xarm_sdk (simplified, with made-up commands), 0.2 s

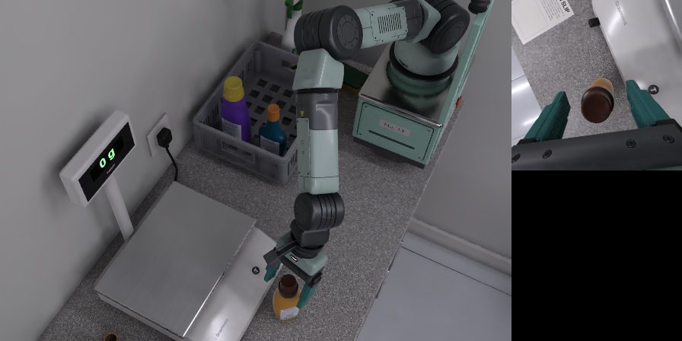R 42 605 138, 9 36 -93, 97 -24 0, 78. Camera -171 1100 1334, 28 -50 -82, -88 -48 -1
arm.set_servo_cartesian([42.0, 604.7, 138.2, -180.0, -21.9, 76.3])
arm.set_gripper_position(709)

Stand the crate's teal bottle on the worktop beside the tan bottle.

arm.set_servo_cartesian([41.7, 603.1, 141.3, -180.0, -21.9, 76.2])
